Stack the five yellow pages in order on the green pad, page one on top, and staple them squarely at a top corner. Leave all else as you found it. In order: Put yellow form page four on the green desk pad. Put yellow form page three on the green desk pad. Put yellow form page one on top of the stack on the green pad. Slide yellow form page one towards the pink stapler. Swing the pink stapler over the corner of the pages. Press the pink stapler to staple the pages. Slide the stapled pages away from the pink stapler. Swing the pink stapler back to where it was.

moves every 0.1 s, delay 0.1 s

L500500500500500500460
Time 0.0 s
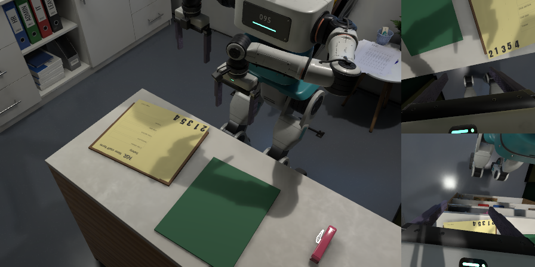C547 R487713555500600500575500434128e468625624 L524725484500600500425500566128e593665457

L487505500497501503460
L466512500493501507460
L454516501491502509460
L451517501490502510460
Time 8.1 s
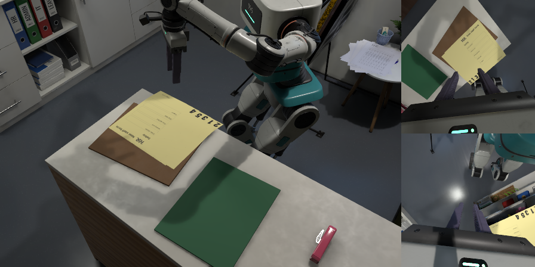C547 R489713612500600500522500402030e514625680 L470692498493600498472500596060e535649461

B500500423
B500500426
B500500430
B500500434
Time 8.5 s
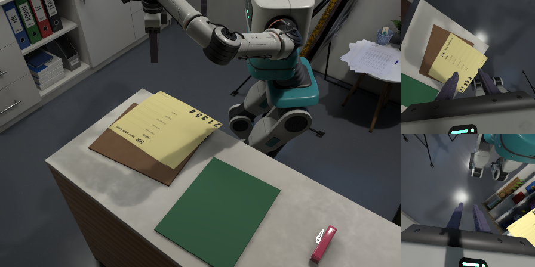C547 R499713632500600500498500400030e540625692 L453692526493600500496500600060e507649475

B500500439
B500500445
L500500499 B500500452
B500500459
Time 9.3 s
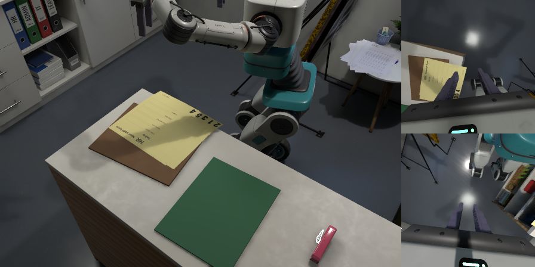C547 R518713653500600500468500405030e575625698 L443692565493600502526500596060e479649500

R499500499 B498500499
L500500499 B491500506
B481500511
B471500517
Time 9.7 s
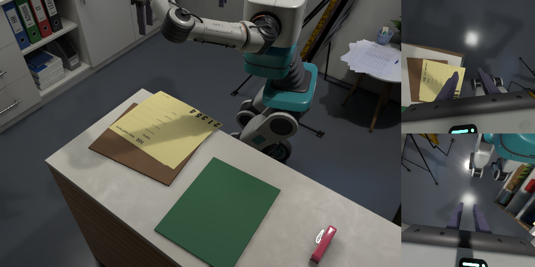C547 R520713653500600500467500405030e577625697 L444692566493600502527500596060e480649500

B461499523
L501500499 B453499527
B446498531
L501499499 B441498535
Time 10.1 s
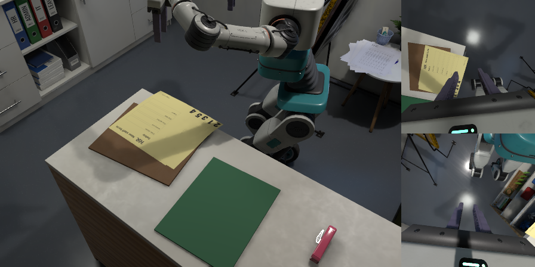C547 R531713644500600500474500403030e585625692 L461692552493600502521500598060e501649489

R500500500 B437498537
B435498538
B435497538
B436497538
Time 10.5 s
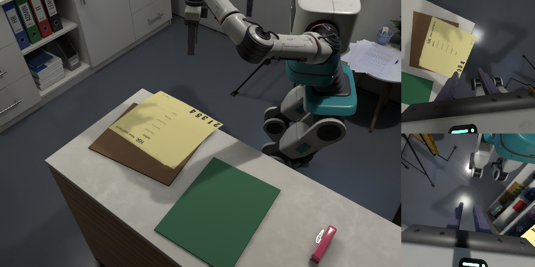C547 R551713630500600500485500401030e599624684 L492692531493600501510500600060e539649473

B439498536
B444499534
B450499530
B457499526
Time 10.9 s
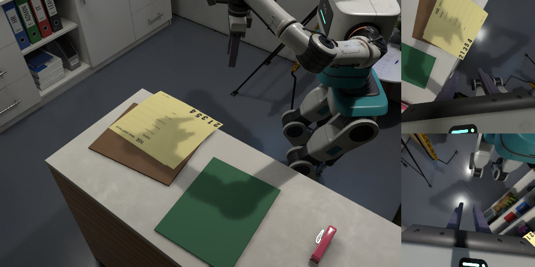C547 R572713619500600500496500400030e613624678 L525691514492600500498500600060e578649462

B465499520
B475499515
L498501501 B485500509
B495500504
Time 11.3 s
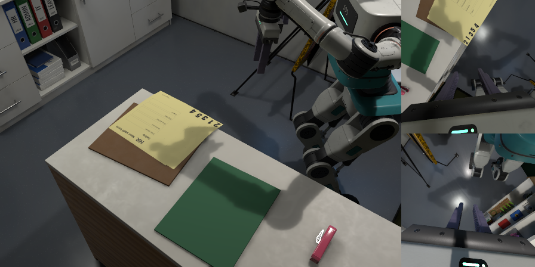C547 R585713614500600500503500400030e622624676 L545691506492600500492500600060e601649457

B502500506
B507500516
R500500500 B511500527
B515501537
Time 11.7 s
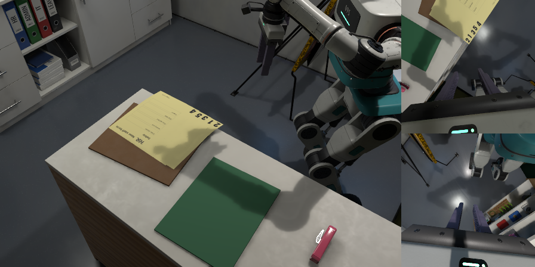C547 R583713612500600500506500400030e619625675 L546692503493600499489500599060e604649456

L500500499 B518501547
R499500499 B521501555
L501500499 B524501562
B527502568
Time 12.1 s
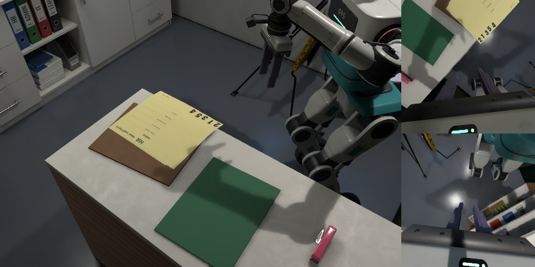C547 R570713599500600500520500402030e597624666 L549691485493600498475500597060e612649447

B529502572
R500500499 L500501499 B530502575
B530502577
B530502577
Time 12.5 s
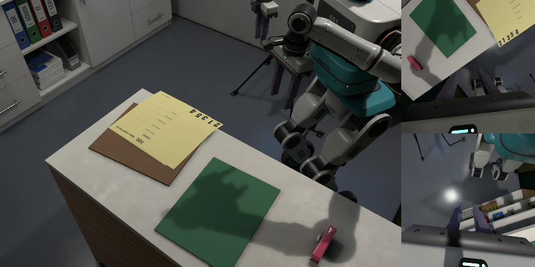C547 R552713575500600500541500409030e564624646 L557692459493600497454500589060e628649436

B530502575
B529502572
B527502568
B524502562
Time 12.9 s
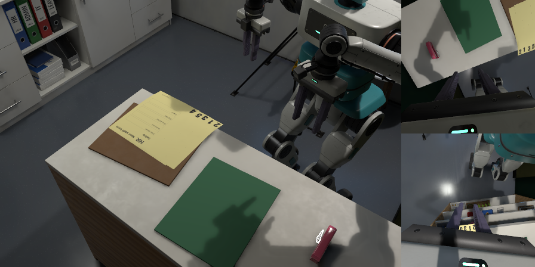C547 R540713546500600500561500421030e535624618 L572692435494600495435500576060e646649429

B522501555
B519501546
B515501537
R500500501 L499499501 B510500527
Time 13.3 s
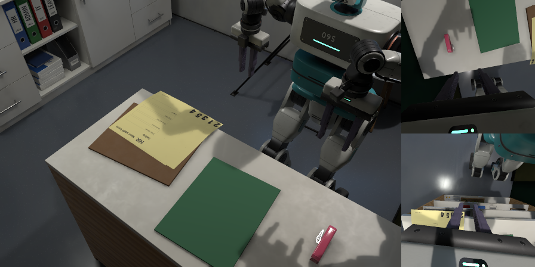C547 R536713523500600500574500433030e518624593 L586692419495600495423499563060e661649426

B506500517
R499500502 B503500507
L499500500
hold
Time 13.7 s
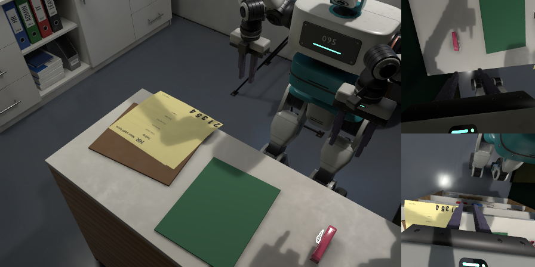C547 R535713516500600500578500437030e513625585 L592691415495600494419500559060e665649426

hold
hold
hold
hold
R498499500500502500500
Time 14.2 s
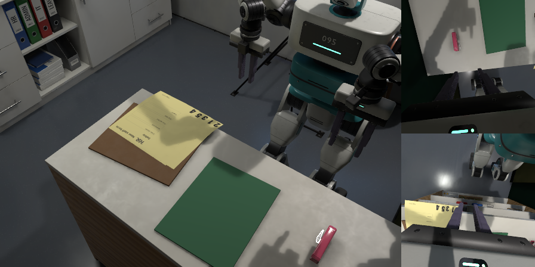C547 R535713516500600500578500437030e513625585 L591692415495600494419500559060e665649426

R495498500499505500500
R492496500499509500500e503498507
R489494501499513499500e506496509
R487492501498517499500e507496512
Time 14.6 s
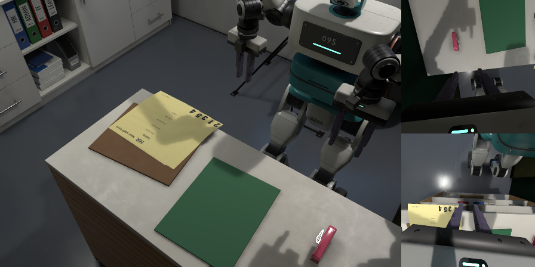C547 R532712516500600499571499429030e514624587 L591692415495600494419500559060e665649426

R484490501497520499500e507497515
R480488502497523498500e508498517
R477486503496526497500e509498519
R476485504495529497500e511498521
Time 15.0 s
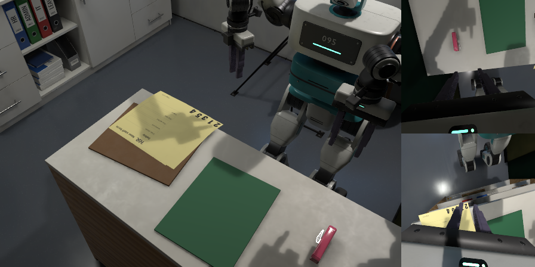C547 R525707517502600494544493410030e517623593 L591692415495600494419500559060e665649426

R474483506494532496500e512500523
R472481507493534494500e512502525
R470480509493536492500e513503526
R469480511492538491500e514505527
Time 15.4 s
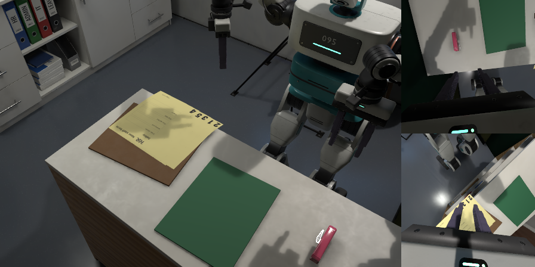C547 R513699520505598482494482402030e522624604 L591692415495600494419500559060e665649426

R469479513490538489500e514508528
R469479516489539487500e514511529
R468479518488539485500e513514528
R468481520488539483500e513516527
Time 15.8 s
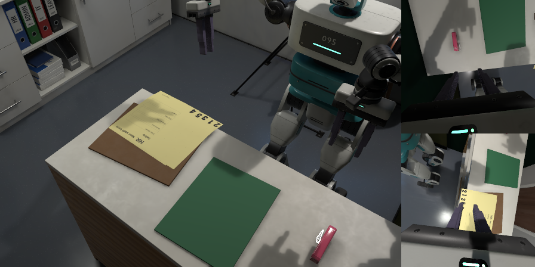C547 R499689526506592462436475428030e528628617 L591692415495600494419500559060e665649426

R468483522487538481500e512518526
R469485524486537479500e511520525
R470487525486535477500e509522523
R471491525485533476500e507525521
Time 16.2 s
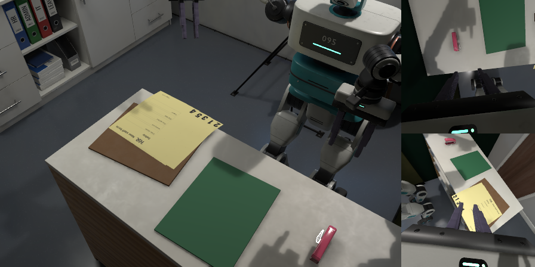C547 R485682536505579439402492481030e533636629 L591691415495600494419500559060e665649426

R472494525485531475500e507526519
R474497524485528473500e505526516
R475500523485526473500e504527514
R476503522485524473500e503527512
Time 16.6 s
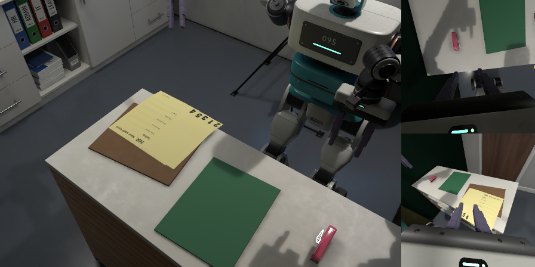C547 R472679548501560420408533524030e536648638 L591692415495600494419500559060e665649426

R478505520485521473500e501527510
R480507518486518474500e500526508
R481509515487516475500e498523505
R483510513488514476500e497520503
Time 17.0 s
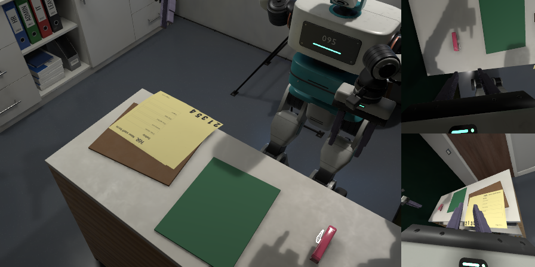C547 R463681556495541409440572535030e537661642 L591691415495600494419500559060e665649426

R485510511489512478500e499520503
R487510509490510480500e498519502
R488510507491508481500e496516500
R489510506492506483500e496513499
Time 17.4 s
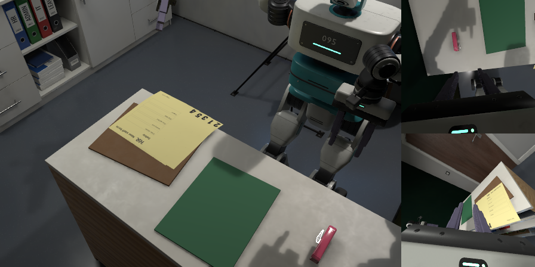C547 R456686561491527404474592528030e536670644 L591691415495600494419500559060e665649426

R491508504493505486500e496512499
R493507503495504489500e499511500
R494506502496504491500e499508500
R495504502497503493500e500505500
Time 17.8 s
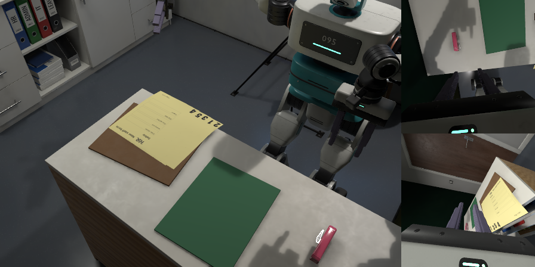C547 R452689563488519403496598520030e534675643 L591691415495600494419500559060e665649426

R497503501498501496500
R499501500499500498500
hold
hold
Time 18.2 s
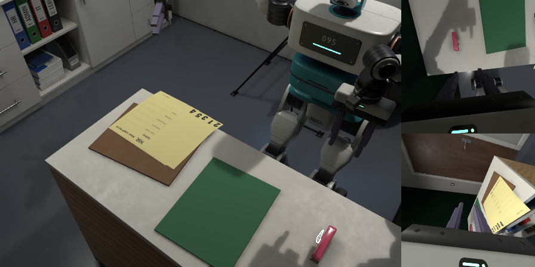C547 R451690563488517402502599517030e533677643 L591692415495600494419500559060e665649426

hold
R500501500
R500503500 L500503500
R500508500e501508501 L500508500e500508500
R500513500e501515501 L500513500e500514500
R500517500e501518500 L500517500e500518500
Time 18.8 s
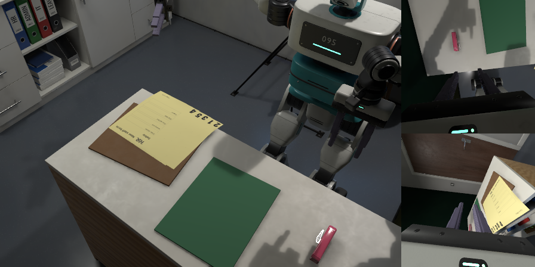C547 R451692563488517402502599517030e534678643 L591693415495600494419500559060e665651426

R500522500e501519500 L500522500e500520500
R500526500e501522500 L500527500e501523499
R500522500e501521500 L500522500e500521500
R500520500e501520500 L500519500e500520500
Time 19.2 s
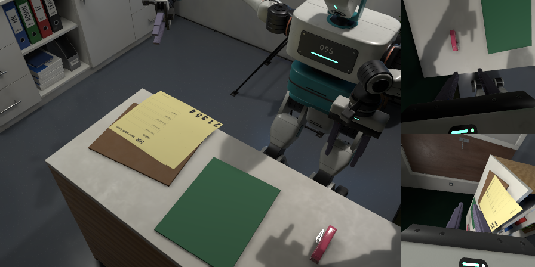C547 R451702563488517402502599517030e534687643 L591703415496600494419500559060e665660425

R500520500e501520500 L500519500e500520500
R500520500e500520500 L500521500e500520500
R500521500e500520500 L500521500e500520500
R500519500e501520500 L500519500e500520500
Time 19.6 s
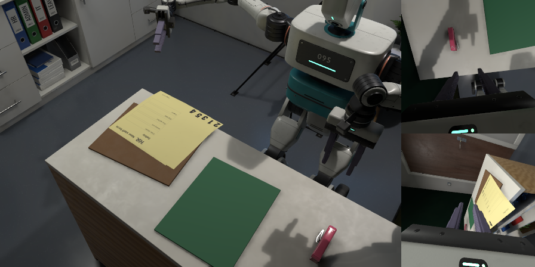C547 R451711563488517402502599517030e534696643 L591712415495600494419500559060e665669425

R500519500e501520500 L500519500e500520500
R500519500e501520500 L500519500e500519500
R500519500e500519500 L500519500e500519500
R500520500e500519500 L500519500e500519500
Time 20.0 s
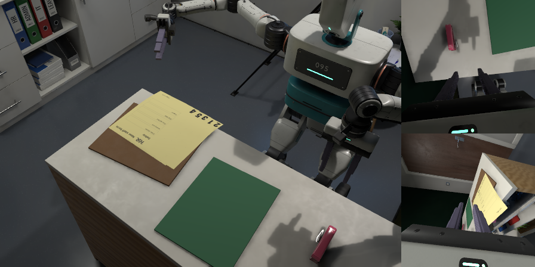C547 R451720563488517402502599517030e534705643 L591721415495600494419500559060e665678425

R500518500e500519500 L500518500e500519500
R500517500e501518500 L500517500e500518500
R500517500e501517500 L500517500e500518500
R500518500e500518500 L500518500e500518500
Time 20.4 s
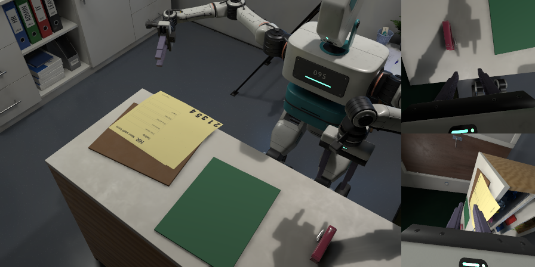C547 R451728563488517402502599517030e534714643 L591729415495600494419500559060e665686425

R500519500e500518500 L500519500e500518500
R500518500e500518500 L500518500e500518500
R500516500e500518500 L500516500e500517501
R500513500e501518500 L500513500e499517501
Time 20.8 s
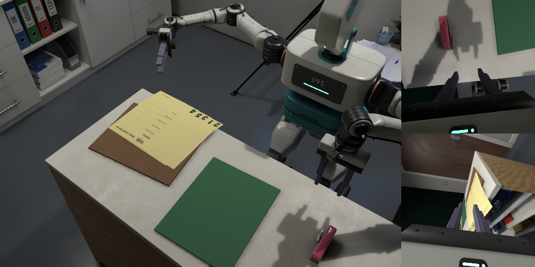C547 R451737563488517402502599517030e534722643 L591738415495600494419500559060e665694425

R500508500e501513500 L500508500e499511501
R500503500
L500501500
hold
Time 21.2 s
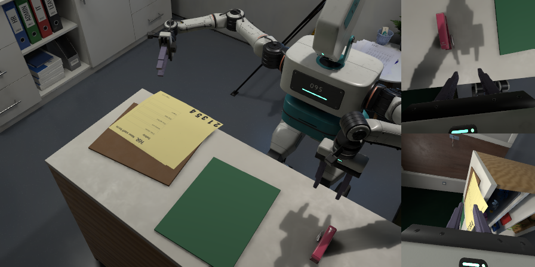C547 R451740563488517402502599517030e534727643 L591741415495600494419500559060e665699426

hold
hold
R500521499494501501500
R499541496489501501500
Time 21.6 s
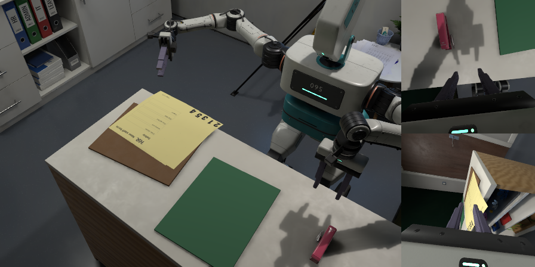C547 R451740563488517402502599517030e534727643 L591741415495600494419500559060e665699426

R498542490489500501500
R497531483492500502500
R497517476496500501500
R497506473
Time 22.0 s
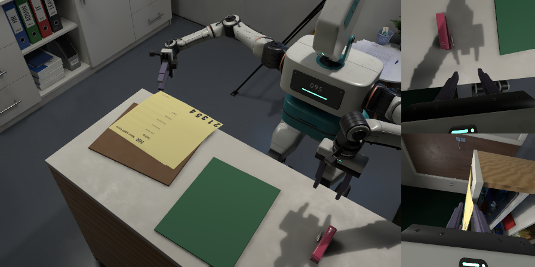C547 R451756558487501401500600501030e530735641 L591742415495600494419500559060e665699426

R498501482
R499500494
hold
R500500500500500500470
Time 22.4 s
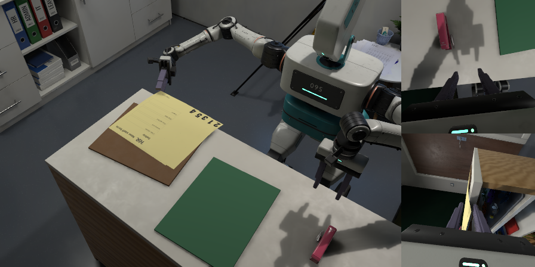C547 R450758551487500401500600500030e527735639 L591742415495600494419500559060e665699426

hold
hold
hold
hold
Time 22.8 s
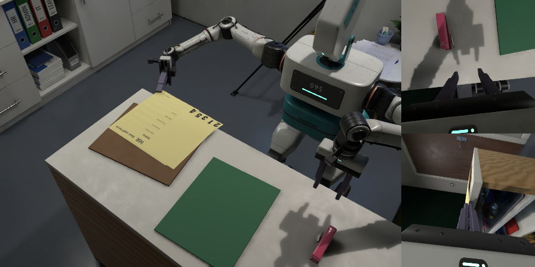C547 R450758551487500401500600500002e527735639 L591742415495600494419500559060e665699426

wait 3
R500490498507501499500
R500480496514500498500
R503479493517500498500
R504485489517500497500e502485502
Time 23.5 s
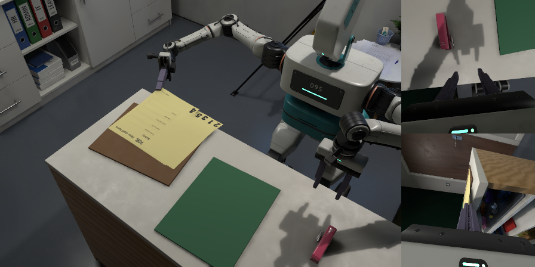C547 R450753550487511401501599511002e528731640 L591742415495600494419500559060e665699426

R507491483516500498500e499486498
R509496478516500498500
R510504478516500498500
R507508482515500498500
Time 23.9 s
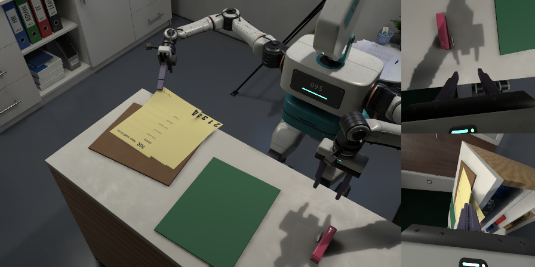C547 R453749543488537408505593536002e528723640 L591742415495600494419500559060e665699426

R503505490509500498500
R501502497503500499500
hold
hold
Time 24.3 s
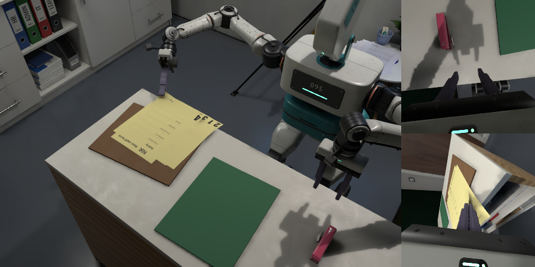C547 R455751538489550414507587549002e525720637 L591742415496600494419500559060e665699426

R501500505500502500500
R502501510500503500500
R502501512
R502501511
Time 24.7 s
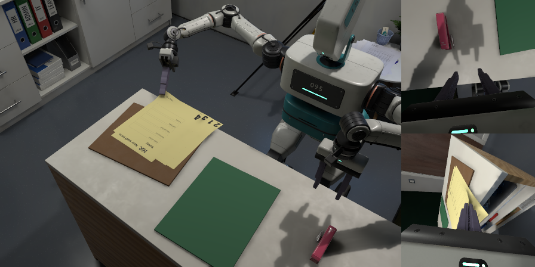C547 R455751540486550414508587549002e527719639 L591742415495600494419500559060e665699426

hold
R500500502
hold
hold
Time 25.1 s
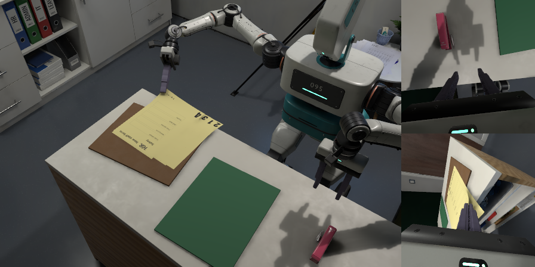C547 R455751543486550414508587549002e529719640 L591742415495600494419500559060e665699426

R502500505
R503501509
R502500507
hold
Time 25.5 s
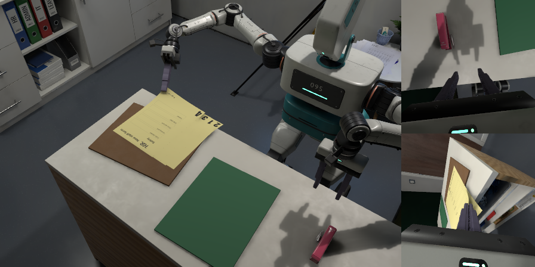C547 R456752545486550414508587549002e530719641 L591742415495600494419500559060e665699426

hold
hold
R500500500500499500510
hold
hold
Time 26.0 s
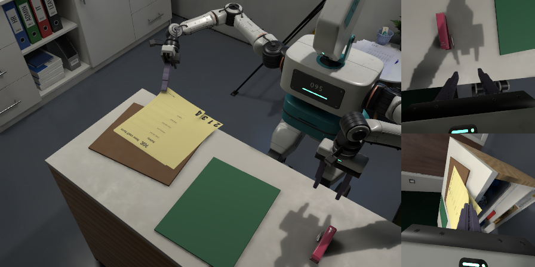C547 R456751546487550414508587549002e530719641 L591742415495600494419500559060e665699426

hold
R500500503
R503500520
R505501536499501500518
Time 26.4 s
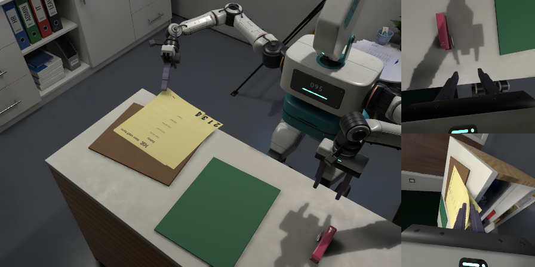C547 R456751546487550414508587549012e530719641 L591742415495600494419500559060e665699426

R503503528493501501500
R501506510487500502500
R500508501484499503500
R500508500483499503500e504528502 Le500500501
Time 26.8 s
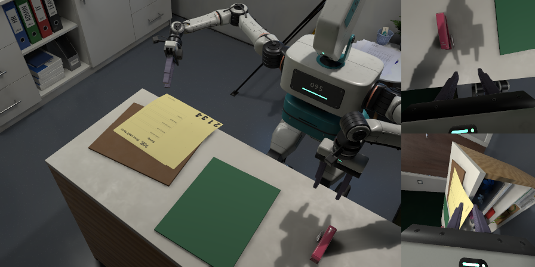C547 R458753556486540410507592540030e537723645 L591742415495600494419500559060e665699426

R500507500484500502500e504528501
R500507500484500502500
R500507501484500503500
R500507501485500503500
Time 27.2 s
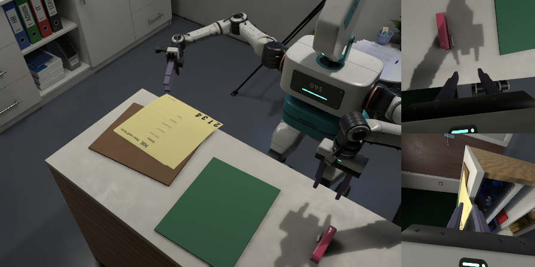C547 R458756556485515402502599515030e539735645 L591742415495600494419500559060e665699426

R501504501491500501500
hold
hold
hold
